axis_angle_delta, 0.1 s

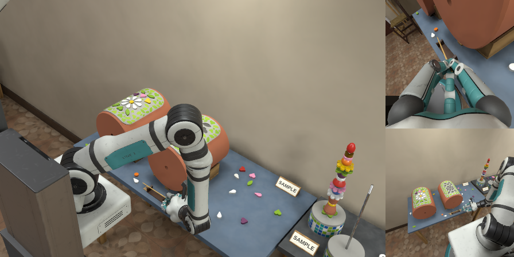R 393 -64 54, 34 82 -46, 11 -51 -85, 0, tips 0 -9 148, 7 -5 150, 6 4 149, -3 5 150, -7 -2 147. Base. Camera -465 -842 1298, 62 49 -61, 65 -76 4

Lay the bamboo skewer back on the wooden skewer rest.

position: 0.7 0.0 -0.1; rotation: -0.08 0.31 0.95 2.8; gripper: 0.0; thumb: 0.0 0.0 0.0; index: 0.1 0.1 -0.1; middle: 0.1 0.0 -0.1; ring: 0.0 0.0 0.1; little: 0.0 0.0 0.0
